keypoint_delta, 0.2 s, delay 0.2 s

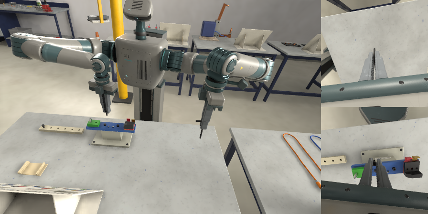R -249 567 722, -1 100 0, 96 1 -30, 12. L 197 445 502, 0 100 0, -5 0 -100, 5. Base. Camera 724, 4 59 81, 100 -6 0

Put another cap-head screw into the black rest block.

R604479455512501492492500508 L500500500500500505500500495 B500500500
